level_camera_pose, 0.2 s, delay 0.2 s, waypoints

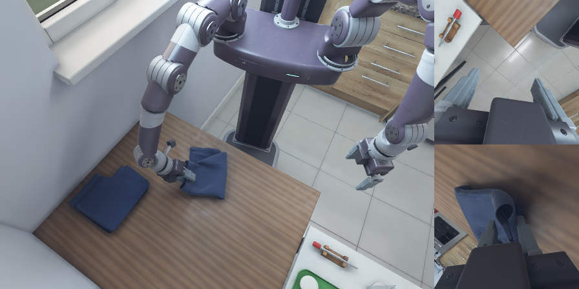R -88 913 382, 55 83 1, -83 55 6, 36. L 448 695 319, 0 100 0, -3 0 100, 94. Base. Camera 957, 2 86 51, 100 -3 0
R478728346555583501417555506036 L612674330500600500497500600094 B500500500

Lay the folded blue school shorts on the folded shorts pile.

R475728346556583500417555506036 L612674330500600499497501600094
